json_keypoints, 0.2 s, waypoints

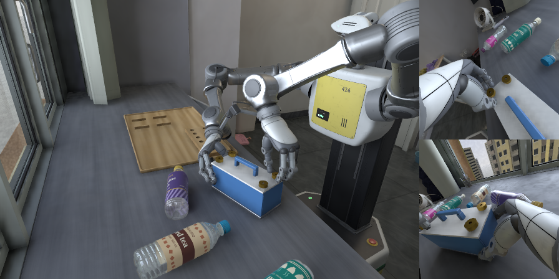R 673 61 40, -17 80 -58, 98 20 0, 85, tips 10 0 134, 26 105 137, 8 98 136, -11 46 60. L 611 217 111, 0 0 -100, 3 -100 0, 28, tips 15 -28 134, 25 -73 136, 7 -73 136, -11 -44 71. Base. Camera 1076 702 521, -43 -79 -43, -88 48 0
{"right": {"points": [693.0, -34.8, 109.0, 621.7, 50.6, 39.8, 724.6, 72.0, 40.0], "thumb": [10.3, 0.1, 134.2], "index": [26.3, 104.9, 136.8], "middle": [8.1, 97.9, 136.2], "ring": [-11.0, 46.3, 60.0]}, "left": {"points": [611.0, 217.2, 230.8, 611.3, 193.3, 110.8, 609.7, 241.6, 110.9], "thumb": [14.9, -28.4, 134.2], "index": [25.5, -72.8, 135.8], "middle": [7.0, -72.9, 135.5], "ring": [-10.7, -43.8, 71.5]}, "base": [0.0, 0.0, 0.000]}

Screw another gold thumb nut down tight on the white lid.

{"right": {"points": [692.7, -35.1, 109.5, 629.0, 51.8, 40.3, 716.9, 70.1, 40.6], "thumb": [4.2, 31.7, 133.1], "index": [25.3, 99.6, 138.1], "middle": [7.5, 78.4, 133.6], "ring": [-11.0, 46.4, 60.1]}, "left": {"points": [611.2, 216.8, 230.6, 611.1, 193.6, 110.6, 609.8, 240.3, 110.7], "thumb": [14.8, -29.9, 134.2], "index": [25.5, -70.8, 135.8], "middle": [7.0, -71.4, 135.5], "ring": [-10.7, -43.8, 71.6]}}
